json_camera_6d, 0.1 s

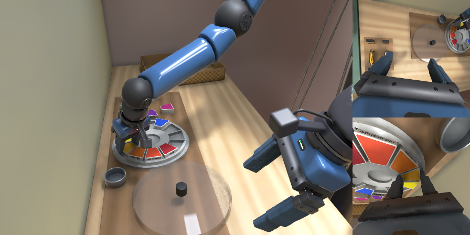R -147 81 795, -24 62 74, -75 36 -55, 45. L 130 114 409, -50 64 59, 6 -65 76, 94. Base. Camera 528, -3 -85 -52
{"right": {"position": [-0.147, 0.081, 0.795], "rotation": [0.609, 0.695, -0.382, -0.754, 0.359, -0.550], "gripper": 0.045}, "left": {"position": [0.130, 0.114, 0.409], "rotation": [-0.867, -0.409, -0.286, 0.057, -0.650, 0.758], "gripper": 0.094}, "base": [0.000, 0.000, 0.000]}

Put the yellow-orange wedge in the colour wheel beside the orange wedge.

{"right": {"position": [-0.146, 0.082, 0.796], "rotation": [0.610, 0.694, -0.382, -0.754, 0.359, -0.550], "gripper": 0.059}, "left": {"position": [0.130, 0.114, 0.409], "rotation": [-0.867, -0.409, -0.285, 0.057, -0.650, 0.758], "gripper": 0.094}, "base": [0.000, 0.000, 0.000]}
